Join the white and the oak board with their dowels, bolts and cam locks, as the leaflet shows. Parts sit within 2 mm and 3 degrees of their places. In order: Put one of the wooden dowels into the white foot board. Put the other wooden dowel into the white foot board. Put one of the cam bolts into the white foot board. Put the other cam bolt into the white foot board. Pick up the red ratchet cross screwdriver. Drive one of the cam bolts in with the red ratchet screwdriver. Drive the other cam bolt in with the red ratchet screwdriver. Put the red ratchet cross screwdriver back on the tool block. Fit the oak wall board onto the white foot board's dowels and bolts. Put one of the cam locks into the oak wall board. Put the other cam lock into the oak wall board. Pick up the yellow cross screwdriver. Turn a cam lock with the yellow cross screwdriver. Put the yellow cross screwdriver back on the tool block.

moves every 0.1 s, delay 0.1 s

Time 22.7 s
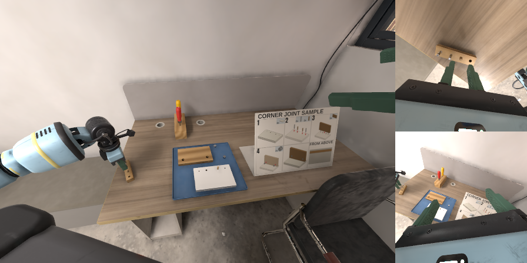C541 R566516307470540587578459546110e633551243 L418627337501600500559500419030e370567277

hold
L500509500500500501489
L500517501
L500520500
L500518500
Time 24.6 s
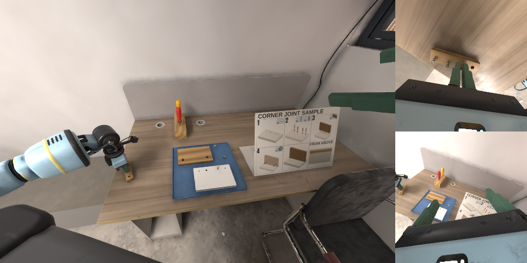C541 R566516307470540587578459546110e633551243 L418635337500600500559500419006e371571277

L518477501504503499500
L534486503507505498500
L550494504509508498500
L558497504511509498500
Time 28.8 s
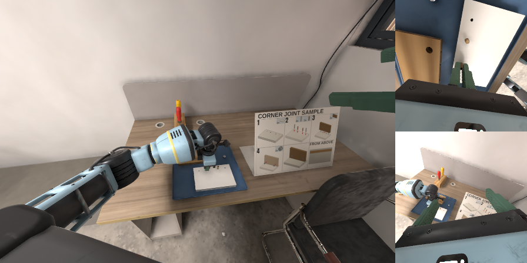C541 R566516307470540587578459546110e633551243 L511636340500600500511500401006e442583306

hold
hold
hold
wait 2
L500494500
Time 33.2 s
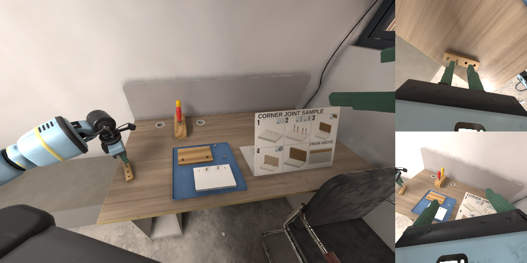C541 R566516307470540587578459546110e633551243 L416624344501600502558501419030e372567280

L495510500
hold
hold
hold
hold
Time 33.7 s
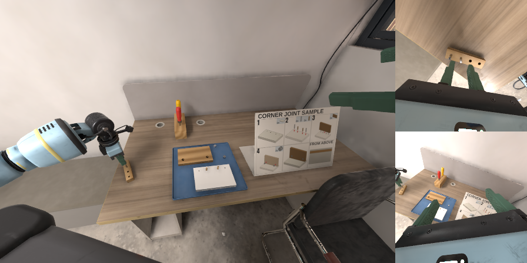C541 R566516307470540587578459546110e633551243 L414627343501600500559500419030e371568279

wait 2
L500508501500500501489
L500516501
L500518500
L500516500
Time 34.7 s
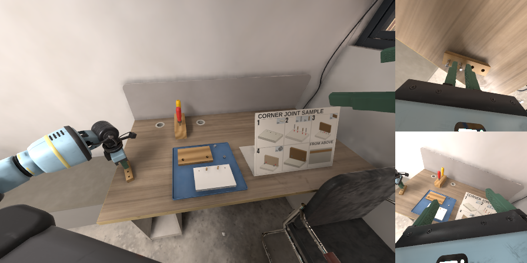C541 R566516307470540587578459546110e633551243 L414637344500600500559501419019e373571279

hold
L500500500500500500481
hold
hold
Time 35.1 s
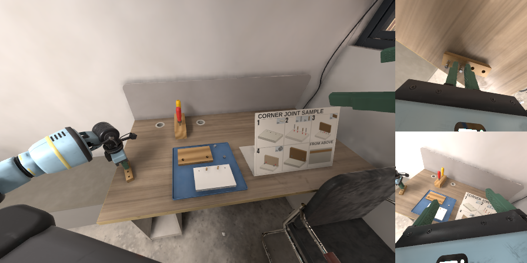C541 R566516307470540587578459546110e633551243 L414637344500600500559501419009e373571279

hold
hold
hold
L500488500
L501476500
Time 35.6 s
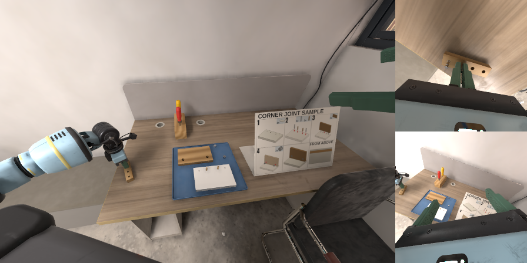C541 R566516307470540587578459546110e633551243 L414637343500600500559500419005e373571279

L508473500501501500500
L518478500503502499500
L535486501505504498500
L550494502507507498500
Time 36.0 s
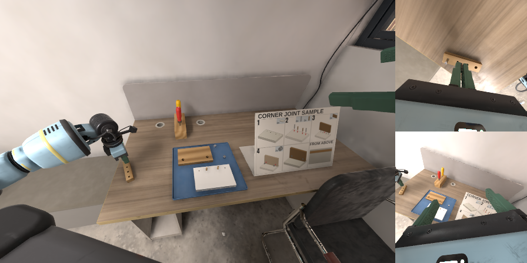C541 R566516307470540587578458546110e633551243 L420626344501600504557503418005e372569280

L558498502509508498500
L560498502510507497500
L560498501510507497500e525513518
L560498501509507498500
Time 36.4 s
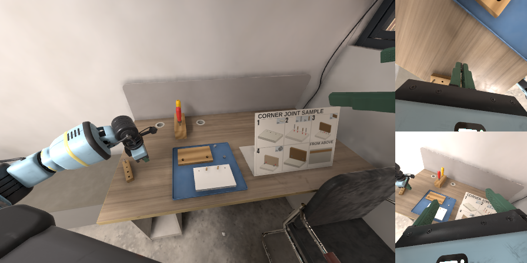C541 R566516307470540587578459546110e633551243 L445625345506598517548512413005e380575286

L560497501507507499500
L560498500505507500500
L561498500503508501500
L560498499501508502500
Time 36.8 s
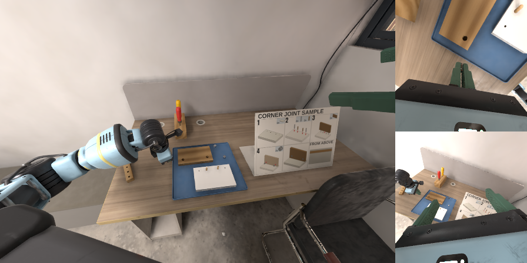C541 R566516307470540587578458546110e633551243 L472624345509596525538520410005e396581296

L559499498498507502500
L559499498495507503500
L558498497493507504500
L559498497492507504500
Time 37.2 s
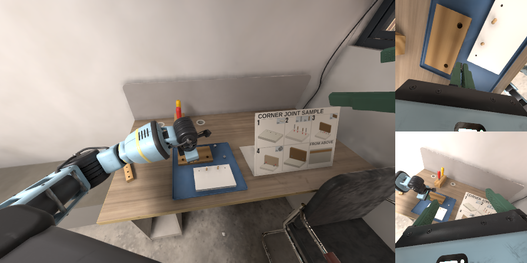C541 R566516307470540587578458546110e633551243 L498623344507598520527517405005e420583305

L559498496491508504500
L557498496492507504500
L553498497492506503500
L546500497493506502500
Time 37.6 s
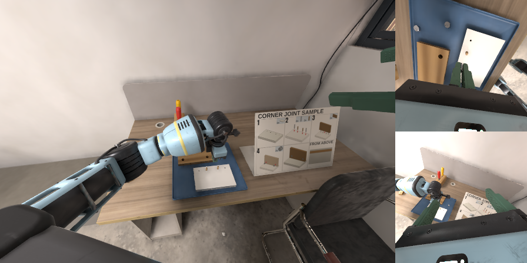C541 R566516307470540587578458546110e633551243 L523623343502600506516506401005e449577309

L529507498496504501500
L514512500498502500500
L503509501
L500503500
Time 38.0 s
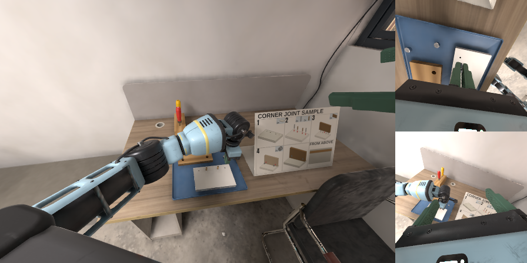C541 R566516307470540587578459546110e633551243 L534626342500600500511500401005e466572306

hold
hold
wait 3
L500511501
L500521502
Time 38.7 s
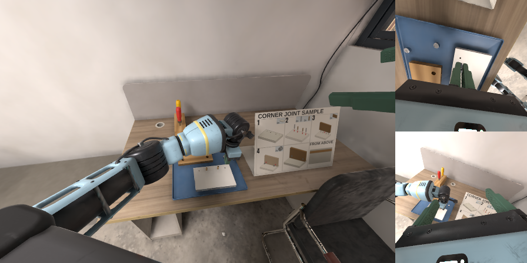C541 R566516307470540587578459546110e633551243 L534626342500600500511500401005e466573305

L499520502500500501500
L500513502
L500510500
L500508500501504500500
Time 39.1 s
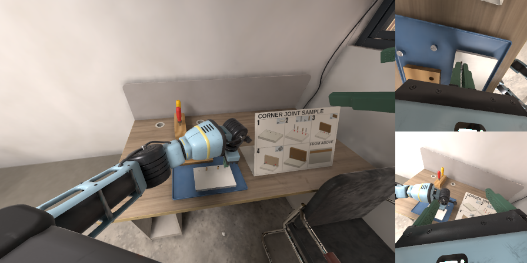C541 R566516307470540587578459546110e633551243 L534634343499600500511500401005e468575304

L500505500500523500500
L500503500500544500500
L500503500500553500500
L500503500499555501500
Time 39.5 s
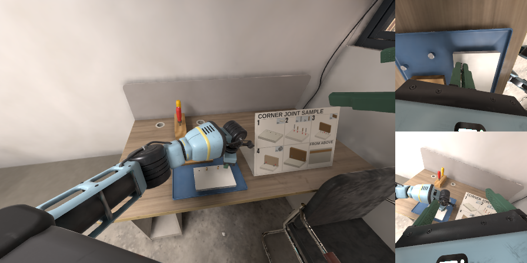C541 R566516307470540587578458546110e633551243 L534635343500600501477501403005e468574304

L499503500499555501500e501498500
L499502500499552500500
L500502500500533500500
hold
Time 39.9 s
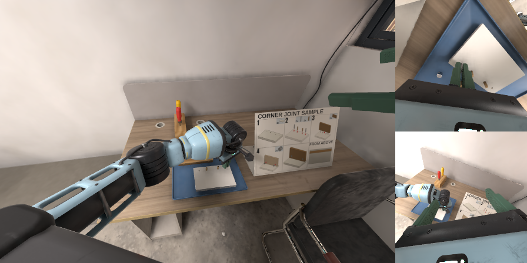C541 R566516307470540587578459546110e633551243 L534636343500600500414500450005e468573305

L500502500500502500500
hold
hold
L500500500
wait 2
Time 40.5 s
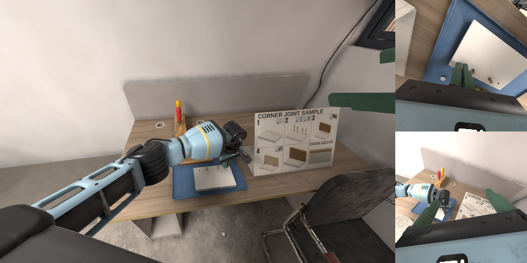C541 R566516307470540587578459546110e633551243 L534636343500600500409500459005e467573305

hold
L500500500500500500515
hold
hold
hold
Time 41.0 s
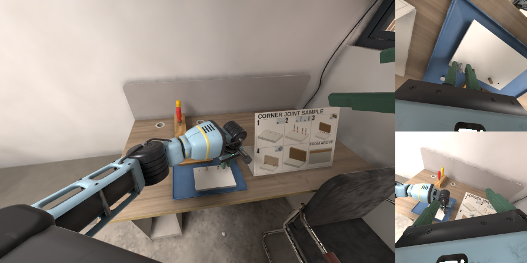C541 R566516307470540587578459546110e633551243 L534636343500600500409500459020e467573305

L500496500
L500485500
L496477501
L488476502502499500500
L476480503504496499510
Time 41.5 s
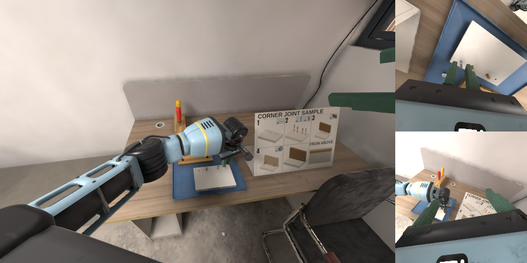C541 R566516307470540587578459546110e633551243 L534630343500600500409500459020e466570307

L460489504506493497500
L448497505507491497500
L443500506508490496500
L441499506509490495500e432510496
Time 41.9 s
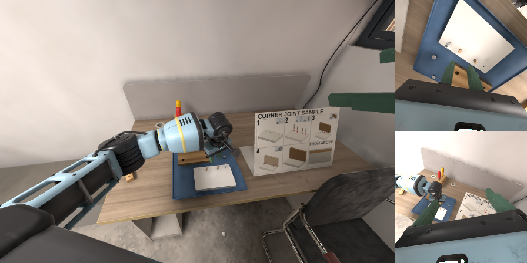C541 R566516307470540587578459546110e633551243 L518625345503600509413507451030e444572311

L440499506508490495500e434508490
L440500506507490496500
L439499505506490496500
L440500504503490496500
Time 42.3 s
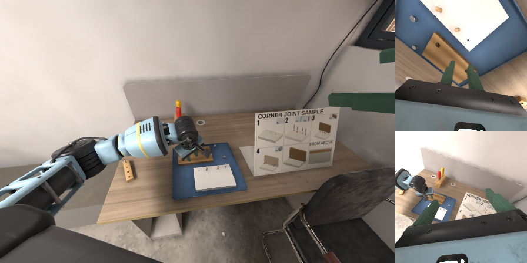C541 R566516307470540587578459546110e633551243 L491624347508597523423520440030e415575307

L440499504500490497500
L439499504498490498500
L439500503495490499500
L439500502493490500500
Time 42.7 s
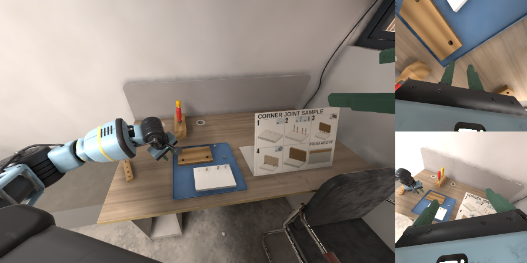C541 R566516307470540587578459546110e633551243 L465624349508596526434525429030e392572298

L439500501491490501500
L438499501490490501500
L439500501490490501500
L439500501490490502500
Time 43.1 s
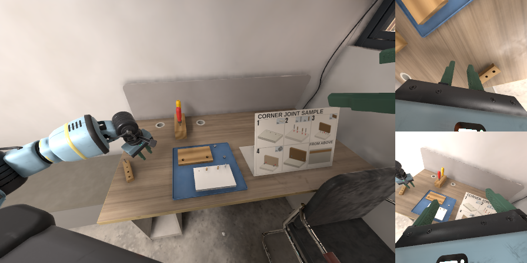C541 R566516307470540587578459546110e633551243 L438624350505599515446515417030e379567288

L444500501491491502500
L454501501493492502500
L472508500495495502500
L488512500
